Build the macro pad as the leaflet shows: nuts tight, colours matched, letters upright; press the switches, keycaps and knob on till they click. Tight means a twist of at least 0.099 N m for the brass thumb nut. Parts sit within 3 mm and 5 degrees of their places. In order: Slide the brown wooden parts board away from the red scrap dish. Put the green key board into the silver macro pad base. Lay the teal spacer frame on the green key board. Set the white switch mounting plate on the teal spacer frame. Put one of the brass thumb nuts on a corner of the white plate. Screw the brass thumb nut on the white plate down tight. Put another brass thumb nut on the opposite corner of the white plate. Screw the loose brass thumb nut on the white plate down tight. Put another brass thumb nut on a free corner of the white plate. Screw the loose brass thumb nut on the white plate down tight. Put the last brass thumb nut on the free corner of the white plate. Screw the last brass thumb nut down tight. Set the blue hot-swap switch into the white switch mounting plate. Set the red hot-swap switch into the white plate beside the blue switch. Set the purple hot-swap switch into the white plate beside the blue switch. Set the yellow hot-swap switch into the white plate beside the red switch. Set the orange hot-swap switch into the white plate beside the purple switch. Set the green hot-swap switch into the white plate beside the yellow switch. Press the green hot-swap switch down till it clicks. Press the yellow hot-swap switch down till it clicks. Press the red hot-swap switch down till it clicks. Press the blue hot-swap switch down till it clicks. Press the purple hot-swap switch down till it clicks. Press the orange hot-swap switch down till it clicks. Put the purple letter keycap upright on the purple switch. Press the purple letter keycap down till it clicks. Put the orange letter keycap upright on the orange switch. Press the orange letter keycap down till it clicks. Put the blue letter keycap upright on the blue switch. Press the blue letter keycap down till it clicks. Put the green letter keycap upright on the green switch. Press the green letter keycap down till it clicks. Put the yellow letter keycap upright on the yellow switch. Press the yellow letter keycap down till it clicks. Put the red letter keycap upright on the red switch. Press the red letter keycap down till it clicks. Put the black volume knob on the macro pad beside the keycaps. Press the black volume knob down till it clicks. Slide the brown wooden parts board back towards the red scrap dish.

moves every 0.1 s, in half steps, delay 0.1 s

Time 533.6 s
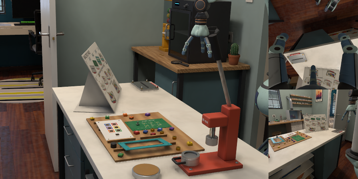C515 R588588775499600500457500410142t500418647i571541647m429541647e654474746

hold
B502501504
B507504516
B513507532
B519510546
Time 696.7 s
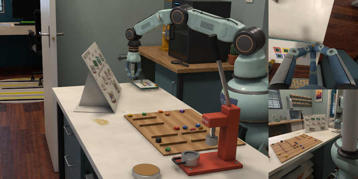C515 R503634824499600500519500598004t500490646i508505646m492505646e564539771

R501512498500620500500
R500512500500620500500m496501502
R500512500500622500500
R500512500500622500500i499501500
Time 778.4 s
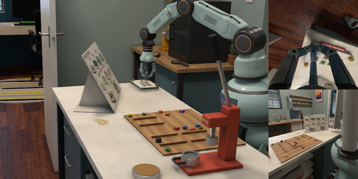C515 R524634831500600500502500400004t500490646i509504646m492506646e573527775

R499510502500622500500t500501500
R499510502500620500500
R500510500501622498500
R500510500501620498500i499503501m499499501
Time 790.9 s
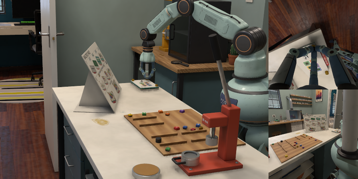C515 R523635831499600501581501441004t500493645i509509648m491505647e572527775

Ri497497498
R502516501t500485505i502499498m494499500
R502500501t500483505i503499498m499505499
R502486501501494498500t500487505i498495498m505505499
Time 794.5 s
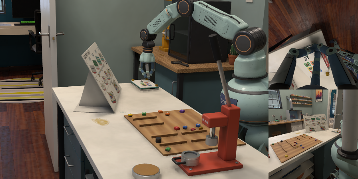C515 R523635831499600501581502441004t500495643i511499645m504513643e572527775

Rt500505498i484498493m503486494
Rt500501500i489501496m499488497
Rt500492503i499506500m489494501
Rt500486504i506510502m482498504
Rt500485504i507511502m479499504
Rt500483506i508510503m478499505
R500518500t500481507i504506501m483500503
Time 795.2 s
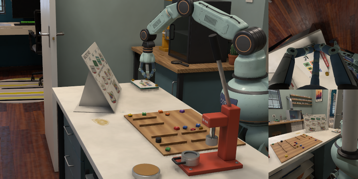C515 R523636831499600501581501441009t500492641i515506646m493512644e572527775

Rt500479509i501502500m494499501
R500512500t500477510m501498500
R499494502t500475510i499499500m504499500
R498472499t500489503i501500500m502500499
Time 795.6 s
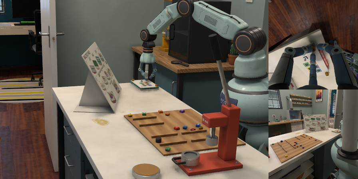C515 R524636831499600500581501441027t500480646i518511647m479511647e572528775

R504458486500494500500t500505498m500501500
R511462469500486500500t500510497
R514474442500476500500
R519488415500468500500
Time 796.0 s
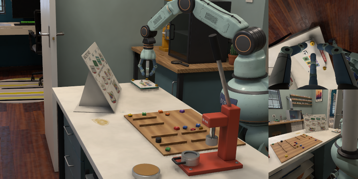C515 R524629828500600500583500445030t500474648i519511647m481511647e574521772

R525494395498458499500
R530496384498450499500
R529498381498444499500
R528500383498440499500
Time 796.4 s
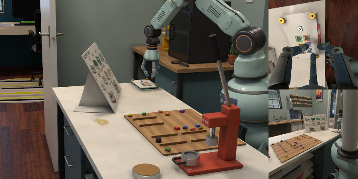C515 R529627806499600500596501473028t500477647i519511647m481511647e575506760

R529500385498436499500
R530498384498434499500
R529498381498430499500
R529500381498426499500
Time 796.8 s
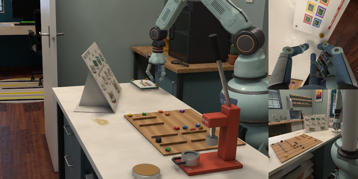C515 R535627781500600501598500520028t500477647i519511647m481511647e578496746

R528500382498424499500
R529500381498422499500
R527498384498422499500
R528498382498418499500
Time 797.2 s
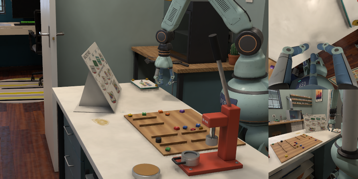C515 R542627755500600501572499569028t500477647i519511647m481511647e580489733

R528500382498418499500
R528500382498418499500
R527498384496420500500
R528498382496420500500
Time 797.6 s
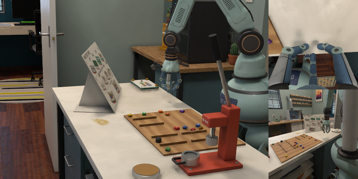C515 R548627729500600501518499598028t500477647i519511647m481511647e584485719

R528498382498420499500
R525500383498422499500
R525500383498424499500
R526498386498426499500
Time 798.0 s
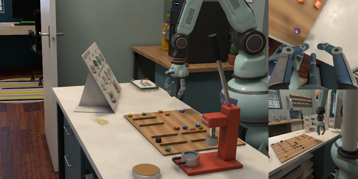C515 R554626703500600501458499591028t500477647i519511647m481511647e587483707

R525498383498428499500
R526500379497430498500
R526500379497434498500
R526500381498438499500
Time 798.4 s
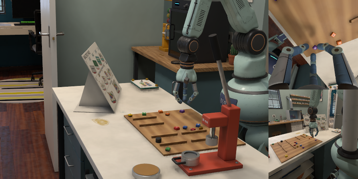C515 R561626678500600501417499556028t500477647i519511647m481511647e591483695

R526500381498442499500
R526500381498446499500
R523502394498454499500
R520506406498462499500
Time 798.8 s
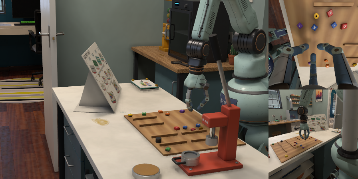C515 R567626653500600501401499514028t500477647i519511647m481511647e594486682

R517516423498472499500
R510526444498480499500
R505532470498488499500
R501530487497494501500
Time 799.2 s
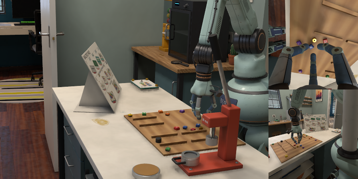C515 R571629636500600501400500491028t500477647i519511647m481511647e594491672

R499518497497496501500
hold
hold
hold
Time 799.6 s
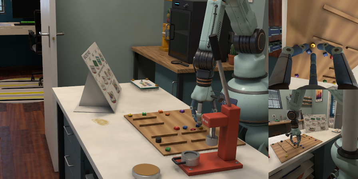C515 R571633634500600500401500487028t500477647i519511647m481511647e593494669

hold
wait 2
R500502500500484500500
R500502500500462500500
R500504500500442500500
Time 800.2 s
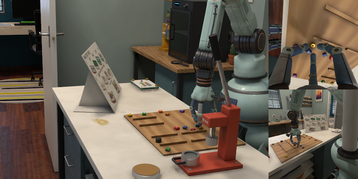C515 R571633634500600500402500479028t500477647i519511647m481511647e593494669

R500504500501430498500
R500504500501424498500
R500504500500426500500
R502504501500436500500
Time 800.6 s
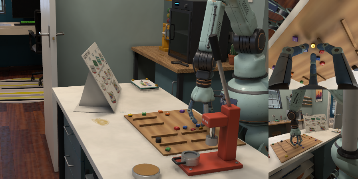C515 R571634634500600500426500433028t500477647i519511647m481511647e592494669

R503504499500448500500
R501504498500464500500
R500504500500474500500
R500508500
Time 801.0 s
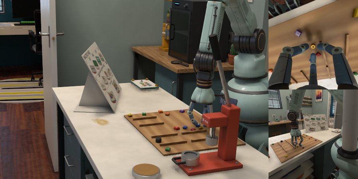C515 R571635634500600500454500411028t500477647i519511647m481511647e592495668

R500512500
R500510500500500500500
R502508501
R511504502
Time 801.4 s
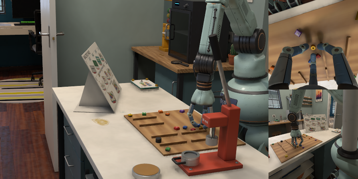C515 R571637634500600500457500410028t500477647i519511647m481511647e591496667

R521502501
R523500501
R525500502
R525500502
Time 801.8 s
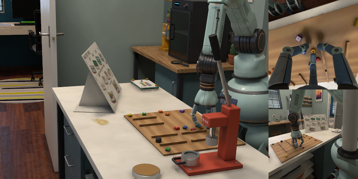C515 R575637635500600500457500410028t500477647i519511646m481511647e593496667

R523500501
R524500504
R524502504
R523502501m501499499
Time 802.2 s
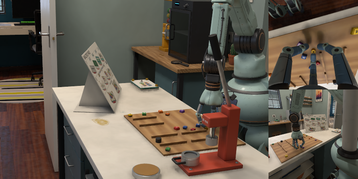C515 R581637635499600500457500410029t500477647i519511646m480512647e595494666

R523502501
R519502500m503498499
R515502503
R512502503
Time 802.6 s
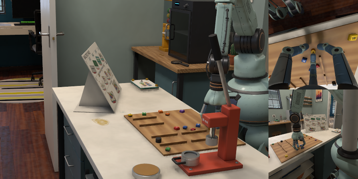C515 R585637635499600500457500410028t500478647i519511646m481511646e597494666

R511502502
hold
R503500499m502499500
R498492499
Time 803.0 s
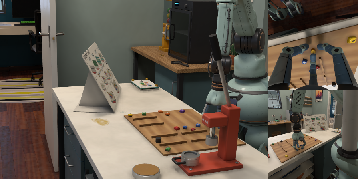C515 R586637636499600500457500410028t500478647i519511646m481511646e598493665

R496484500500502500500
R493484500500514500500m499500500
R491488499500530500500m499501500
R494494498500554500500
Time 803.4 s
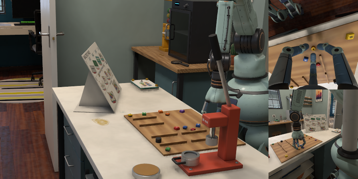C515 R585634636500600500450500413027t500478647i519511646m482510646e599492667

R497498501500572500500
R500498500500580500500
R500498500500576500500
R498498499500566500500
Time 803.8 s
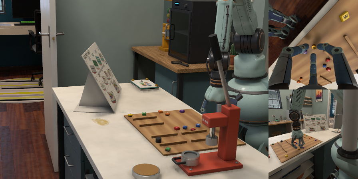C515 R585634635500600500413500450028t500478647i519511646m481511646e599491668

R497498501500554500500
R497498501500540500500
R497498501500526500500
R498498499500512500500
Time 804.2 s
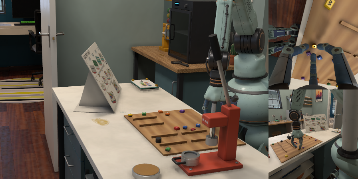C515 R584633635500600500401500485028t500478647i519511646m481511646e598491668

hold
hold
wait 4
R494502501
R493504500
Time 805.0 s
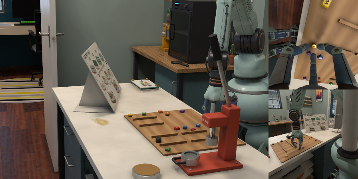C515 R584633635500600500401500488028t500478647i519511646m481511646e598491668

R496512500
R498518499
R500522500
R500520500
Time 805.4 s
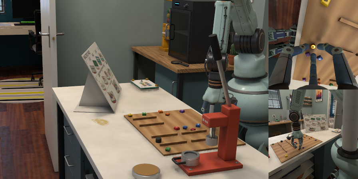C515 R583636635500600500401500488028t500478647i519511646m481511646e597493667

R500516500
R500510500
hold
hold
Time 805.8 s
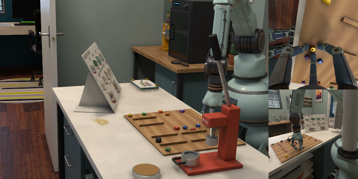C515 R583639635500600500401500487028t500478647i519511646m481511646e596495665

Rt500505500i496498500m504498500
hold
Rt500505500i496498500m504498500
Rt500505500i496498500m504497500
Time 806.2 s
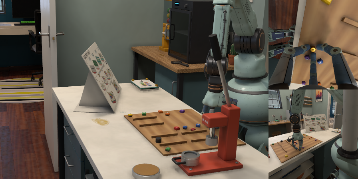C515 R583639635500600500401500488021t500482647i516509647m484510646e596495665

Rt500505500i496498500m504497500
Rt500505500i496498500m504497500
Ri496497500m504497500
Rt500503498i497498498m503498498
Rt500506497i493496496m507496496
